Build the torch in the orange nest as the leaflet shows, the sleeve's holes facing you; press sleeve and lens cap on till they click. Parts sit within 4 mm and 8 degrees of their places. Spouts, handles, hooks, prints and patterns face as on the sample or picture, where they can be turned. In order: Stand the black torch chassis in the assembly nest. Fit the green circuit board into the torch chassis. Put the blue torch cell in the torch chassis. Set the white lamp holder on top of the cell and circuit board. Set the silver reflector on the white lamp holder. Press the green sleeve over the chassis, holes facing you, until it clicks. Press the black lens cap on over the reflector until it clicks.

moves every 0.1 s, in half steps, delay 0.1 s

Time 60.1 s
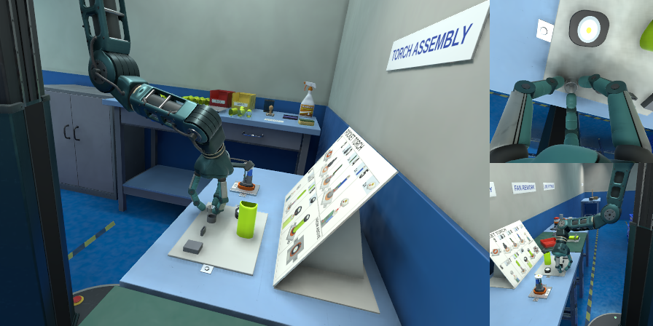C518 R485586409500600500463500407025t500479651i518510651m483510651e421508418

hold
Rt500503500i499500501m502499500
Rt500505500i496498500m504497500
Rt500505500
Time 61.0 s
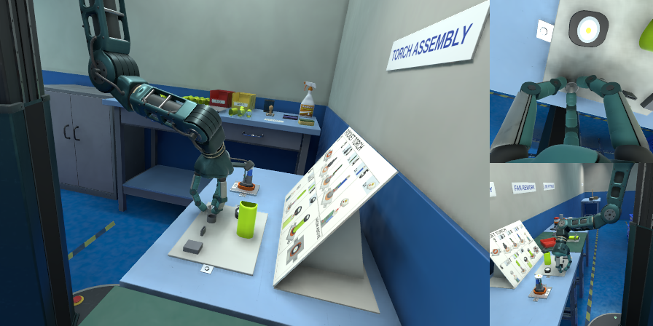C518 R485586409500600500463500407020t500482653i516509653m484509653e421508418

Rt500510495i487493493m513493493
hold
hold
R502484504
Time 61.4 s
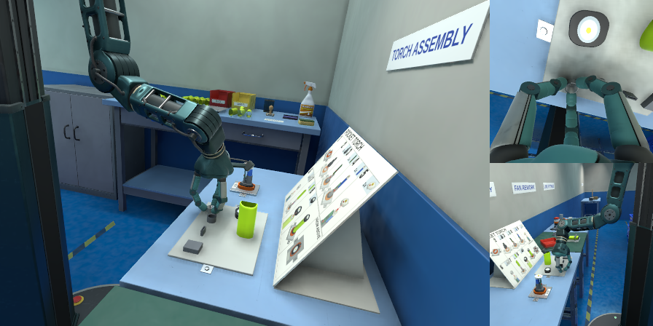C518 R485586409500600500463500407018t500483652i515509652m485509652e421508418

R508468512500502500500i489494494
R518454532500508500500
R528448552500516500500
R535446568500524500500
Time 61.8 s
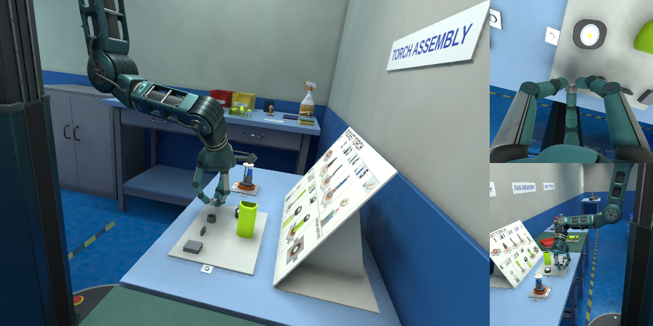C518 R487580413500600500460500408018t500483652i515509652m485509652e420508419

R541450578502528500500
R545456584502532500500
R545460586500534500500
R545460586500534500500
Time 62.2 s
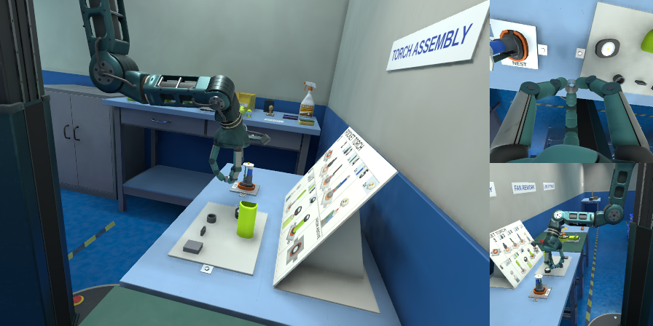C518 R496569429500600500443500418018t500483652i515509652m485509652e420508421

R543460584502534500500
R541462576502530500500
R535464566502524500500
R526472548500516500500
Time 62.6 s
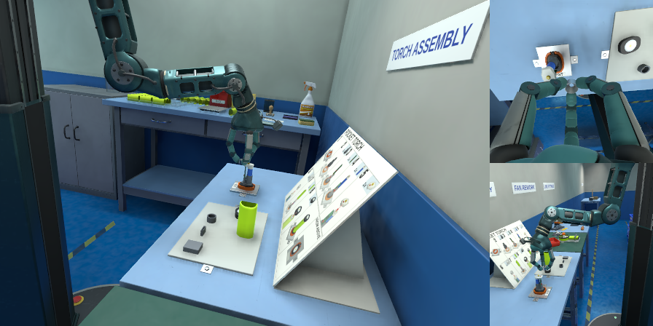C518 R505561446499600500425499434018t500483652i515509652m485509652e427507425

R516484530500510500500
R508492514
R502498504502502498500
hold
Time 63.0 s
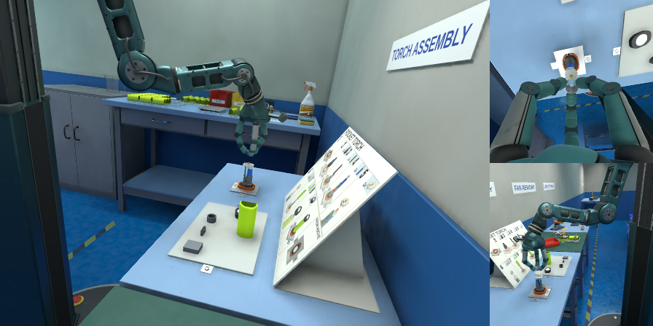C518 R509557454499600500420499441018t500483652i515509652m485509652e432506428

R498500498500500500500
hold
R500500500
hold
R500504500
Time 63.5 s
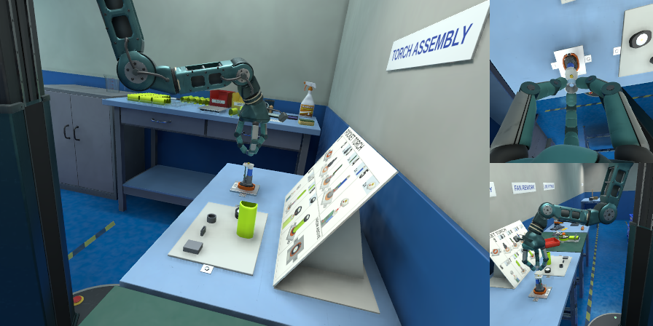C518 R509557454500600500419500441018t500483652i515509652m485509652e431506428

R500508500
R500510500
R500510500
R498512500
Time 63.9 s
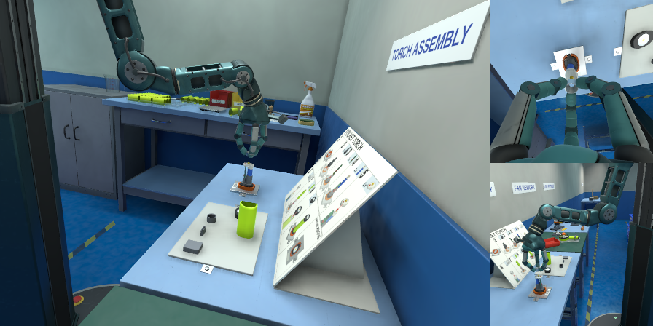C518 R509558454500600500419500441018t500483652i515509652m485509652e431506428

R498512500
R500510500
R500510500
R500510500
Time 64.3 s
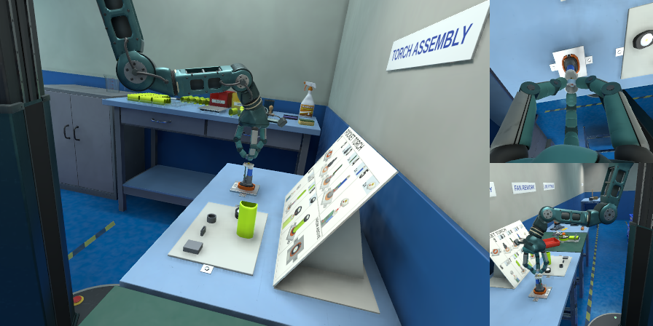C518 R509561454500600500419500441018t500483652i515509652m485509652e431506428

R500510500
R500510500
R500510500
R500510500
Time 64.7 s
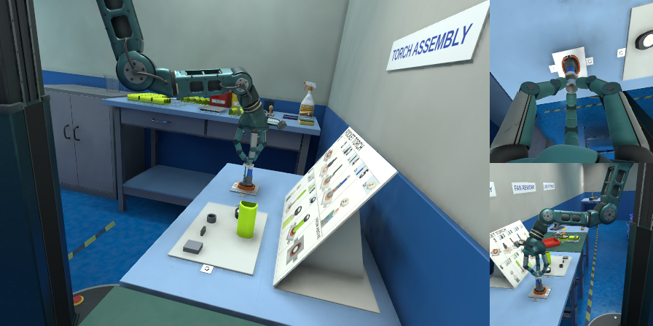C518 R509563454500600500419500441018t500483652i515509652m485509652e431506428

R500510500
R500510500
R500510500
hold
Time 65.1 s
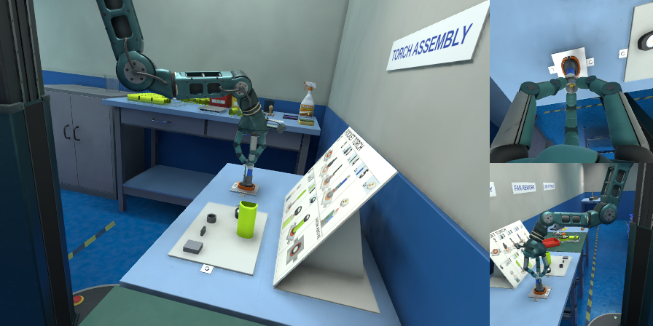C518 R509565454500600500419500441018t500483652i515509652m485509652e431506428

R498504500500500502500
hold
hold
Rt500507497i492496497m509494495
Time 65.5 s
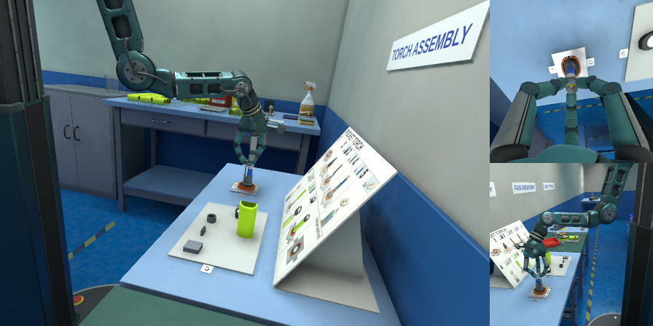C518 R509565454499600500419500441018t500483652i515509652m485509652e431506428

Rt500502499i497499499m503498499
Rt500499500i501500500m499500500
Rt500499500m499501500
Rt500498500i501501500m498501500
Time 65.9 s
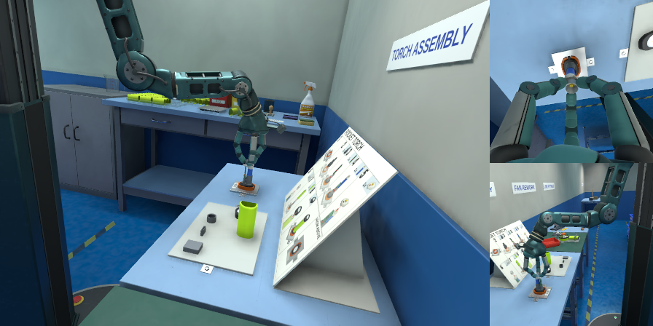C518 R509565454499600500419500441020t500482652i516509652m484509653e431506428

Rt500498500i502501500m498501500
R500502500t500497500i503502500m497501500
hold
Rt500498500
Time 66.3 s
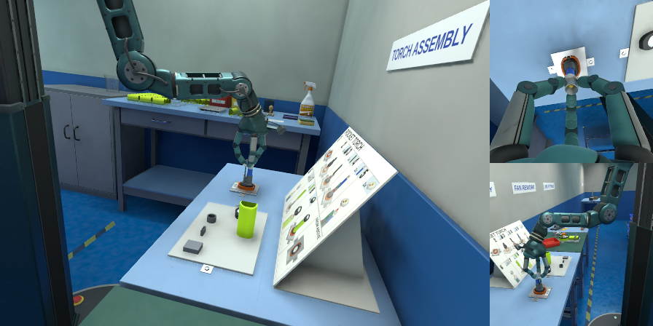C518 R509566454499600500419499441026t500479652i518511652m482511653e431506428

hold
Rt500499500
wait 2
R500484500t500494500i505503500m495503500
R500470498t500492500i507504500m493504500
R498472488
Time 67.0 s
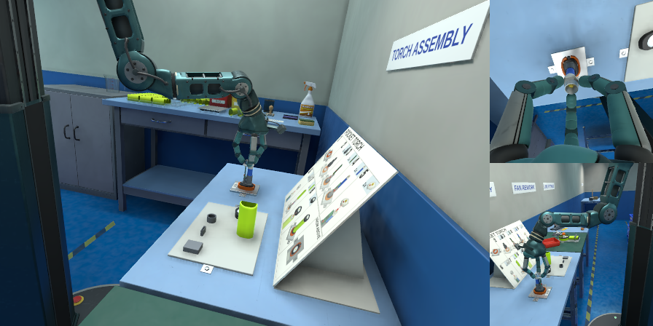C518 R509564454499600500419499441030t500476652i520512652m480512653e431506428

R498478474
R500486450m498501500
R501492426
R499498408
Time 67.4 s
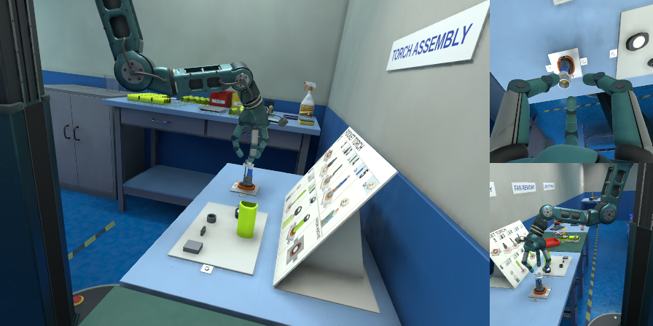C518 R509559448499600500419499441044t500470652i526515652m474515653e430506426

R499500400
R497504396
R497506398
R499506398
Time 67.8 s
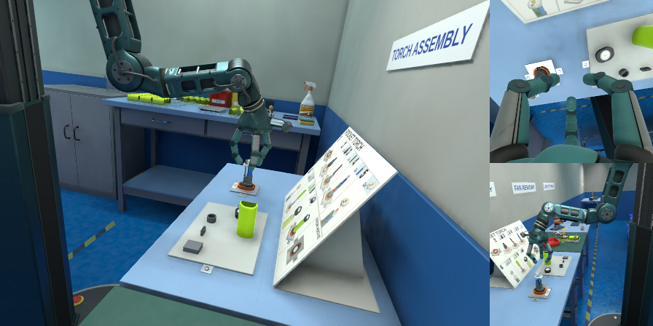C518 R509559427499600501419500441045t500469652i526515652m473515653e429507421

R499506398
R499508396
R499510398
R499510406498502500500
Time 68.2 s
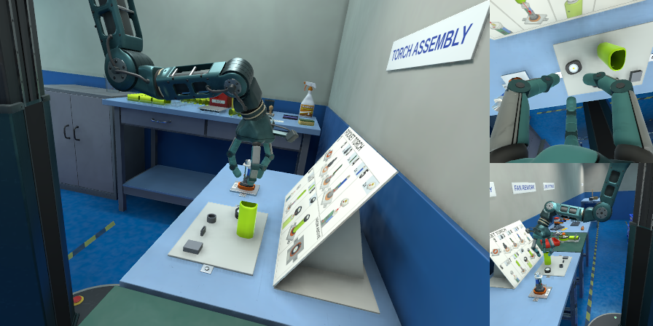C518 R508561405499600501419500441045t500469652i526515652m473515653e432506415

R499510420498502498500
R498510442
R498510464
R500506484500502500500
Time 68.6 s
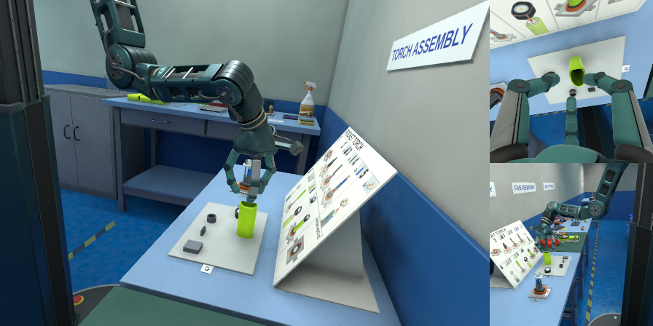C518 R508563388500600500419500441045t500469652i526515652m473515653e435504409

hold
hold
R500516502
R500532502
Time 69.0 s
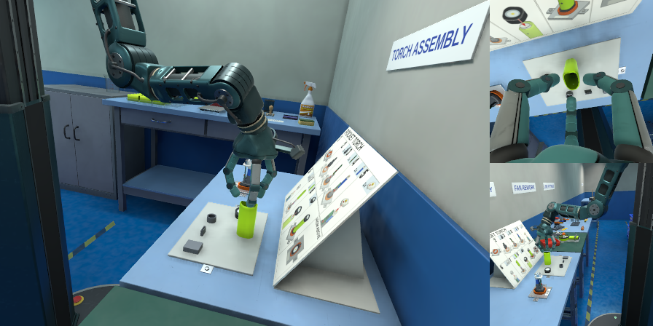C518 R508564386500600500418500442045t500469652i526515652m473515653e436503408

R502538500
R502538500
R500530500
R500520500
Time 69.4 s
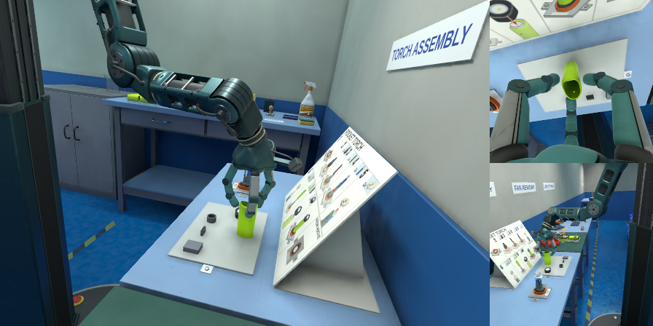C518 R508572386500600500418500442045t500469652i526515652m473515653e437503407

hold
hold
hold
Rt500505500i497498500m505497500
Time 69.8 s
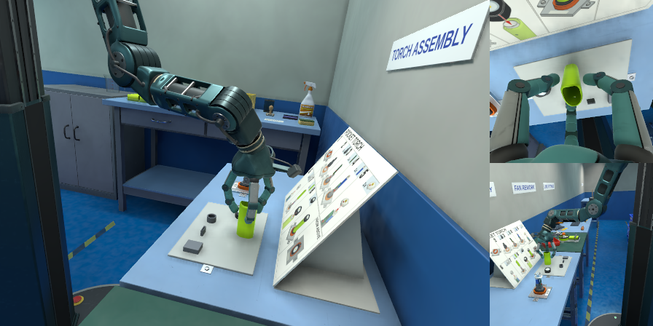C518 R508574386500600500418500442045t500469652i526515652m473515653e437503407

hold
Ri497498500
Rt500505500i496498500m505497500
Rt500505500m505497500
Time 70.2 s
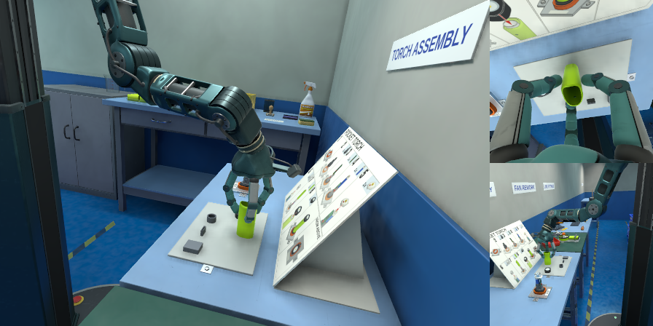C518 R508574386500600500418500442036t500474652i523514652m478513653e437503407

Rt500502500i496498500m502499500
Rt500502499i496498499m504497498
Rt500506497i492495496m509495495
Rt500510495i488493494m513493493
Rm512493494
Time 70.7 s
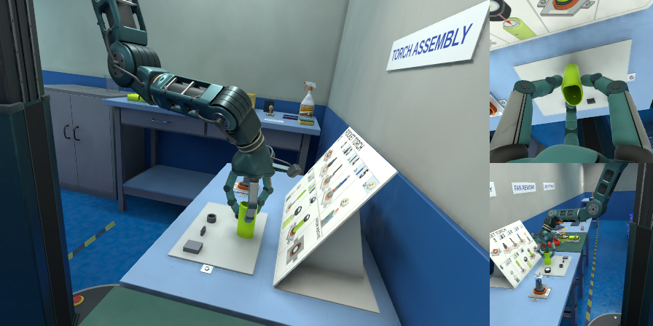C518 R508574386500600500418500442032t500476653i522513652m480512653e437503407

hold
Ri488493495
Rm512493495
R500500500i488493494
Rt500509496i487492494m512493494
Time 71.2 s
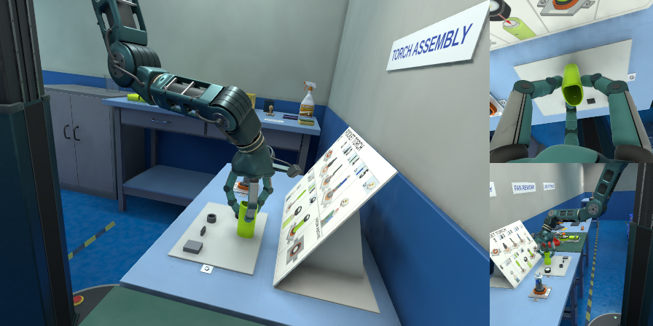C518 R508574386500600500418500442031t500477652i522512652m481511652e437503407

R500490500
R500474500
R500458504
R500448510
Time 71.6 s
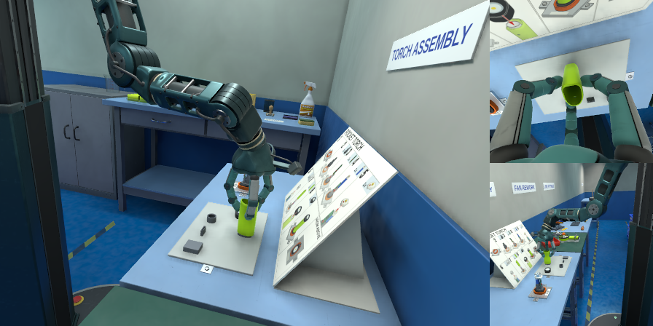C518 R508572386500600500418500442031t500477651i521512652m481511652e437503407

R500446528
R500450556
R499458582
R501466598
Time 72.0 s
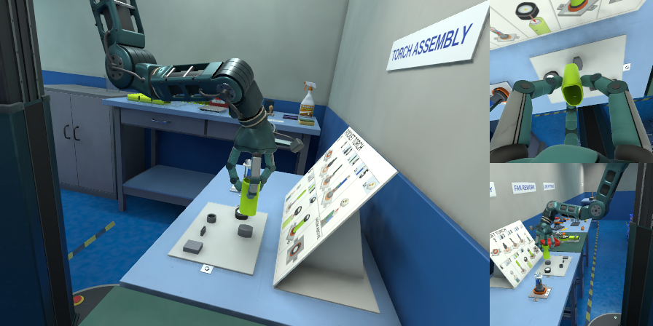C518 R508561392500600500418500442031t500477651i521512652m481511652e434504411

R501472604
R501476606500498500500
R499478606
R499476604498496500500
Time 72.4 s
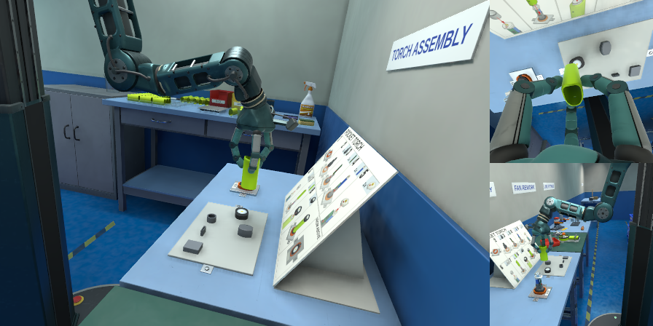C518 R508554414500600500419500442031t500477651i521512652m481511652e430506418

R501476604
R501478606498498498500
R501482604500498498500
R501486594
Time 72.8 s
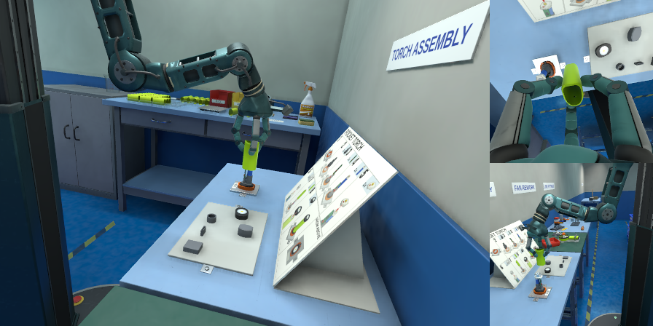C518 R508549437501600498420499440031t500477651i521512652m481511652e430506424

R501490576
R502494552
R500498530
R500500512i487491494
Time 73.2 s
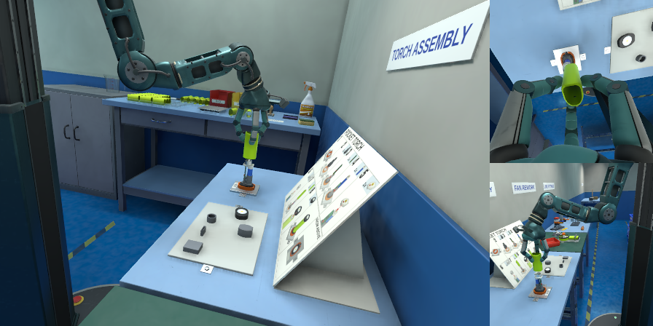C518 R508547453501600498420499440031t500477651i521512652m481511652e432506428

Rt500509497i487491494
Ri487491494
Ri487491494
R500502500i488491494
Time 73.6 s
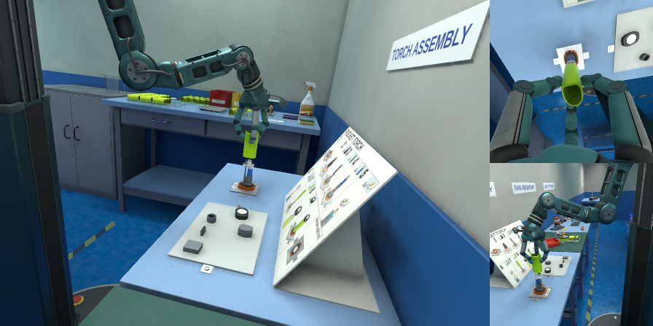C518 R508547455501600498420500440031t500477652i521512652m481511652e432506429

R500506500i488491494
R500510500i488491494
R500512498i488491494
R500512498i488491494
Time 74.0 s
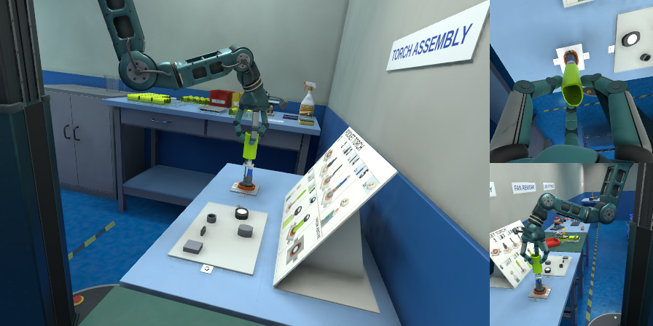C518 R508548455501600498420500440031t500477652i521512652m481511652e432506429

R500510500i488491494m512494495
R500510500i488491494
R500512500i488491494
R500512500i488491493
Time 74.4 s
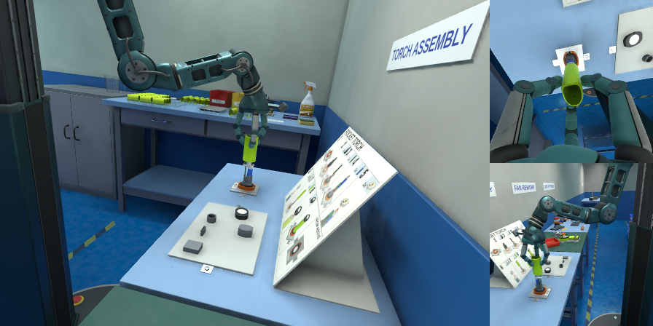C518 R509550455501600498420500440031t500477652i521512652m481511652e431506428

R500510500i488490493
R500510500i488491494
R498512500i488491494
R498512500t500510496i488491494
